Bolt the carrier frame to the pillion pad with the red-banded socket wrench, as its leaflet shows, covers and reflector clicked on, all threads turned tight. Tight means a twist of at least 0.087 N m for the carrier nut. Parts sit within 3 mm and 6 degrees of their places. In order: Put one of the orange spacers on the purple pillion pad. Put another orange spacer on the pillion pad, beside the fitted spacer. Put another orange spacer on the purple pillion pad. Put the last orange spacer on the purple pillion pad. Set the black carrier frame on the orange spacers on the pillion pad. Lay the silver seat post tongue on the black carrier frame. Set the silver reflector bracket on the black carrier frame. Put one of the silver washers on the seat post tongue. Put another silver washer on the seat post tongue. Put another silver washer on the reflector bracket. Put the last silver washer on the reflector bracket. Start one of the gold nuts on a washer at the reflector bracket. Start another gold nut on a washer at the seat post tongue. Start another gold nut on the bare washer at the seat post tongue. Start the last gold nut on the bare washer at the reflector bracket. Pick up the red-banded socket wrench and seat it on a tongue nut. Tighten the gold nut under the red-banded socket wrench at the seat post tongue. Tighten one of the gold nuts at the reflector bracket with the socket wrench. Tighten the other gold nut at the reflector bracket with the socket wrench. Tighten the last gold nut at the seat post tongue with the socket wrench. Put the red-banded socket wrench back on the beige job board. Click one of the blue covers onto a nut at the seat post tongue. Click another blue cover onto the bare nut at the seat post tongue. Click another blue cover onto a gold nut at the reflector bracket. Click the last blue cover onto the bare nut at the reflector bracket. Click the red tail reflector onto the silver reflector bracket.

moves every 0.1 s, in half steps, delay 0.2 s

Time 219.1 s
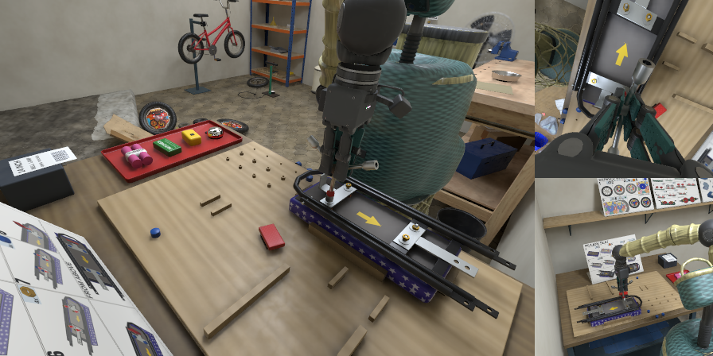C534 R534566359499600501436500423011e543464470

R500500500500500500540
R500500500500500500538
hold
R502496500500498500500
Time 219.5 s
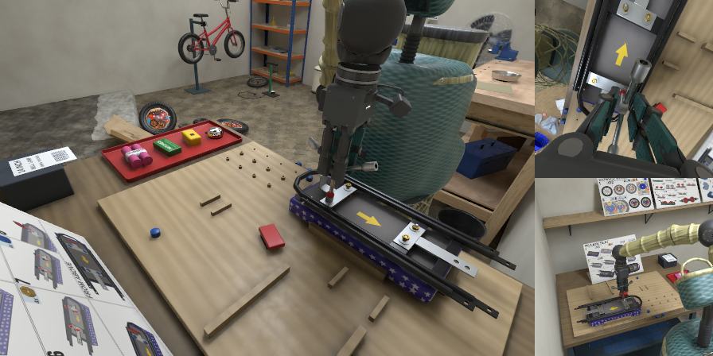C534 R534566359499600501435500424037e543464469

R502478500500488500500
R502460500500474500500e478498515
R500450502500450500500e455504520
R500452500500424500500e437510519
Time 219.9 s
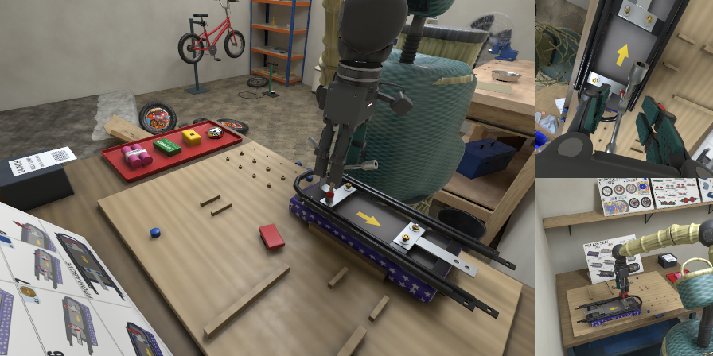C534 R534564359499600501438500421054e542464470

R500464500502406500500e421520515
R502478500502396500500e414528508
R500492500502394498500e413534502
R500498500500392498500e415538498
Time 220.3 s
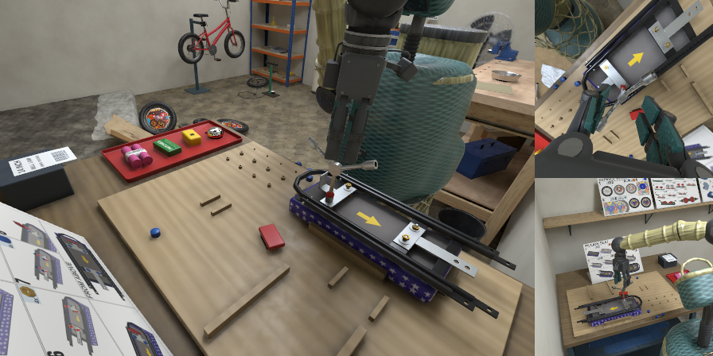C534 R534554359498600501488500401054e529466474

R500500500500392498500e420544495
R502500502502392498500
R502502500502392500500e429548488
R502502500500392500500
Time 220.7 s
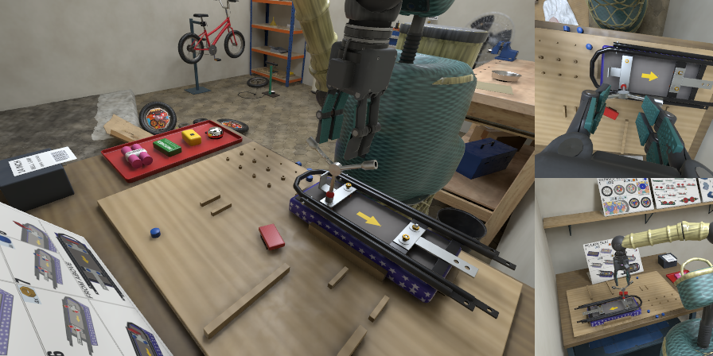C534 R534552359499600500565501424054e511475474

R500502500502394498500e437552485
R500502500502392498500
R500502498502392500500e448554483
R502500500502392500500
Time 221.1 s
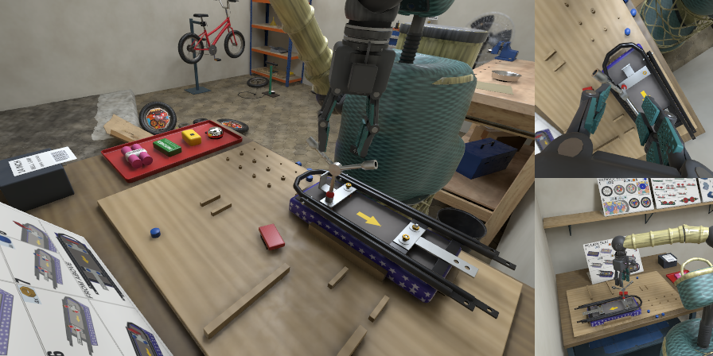C534 R534552359499600500600501497054e496485472

R502500500502392498500e456552482
R500500500500392498500
R500502500500392500500e462552481
R502502500502392500500
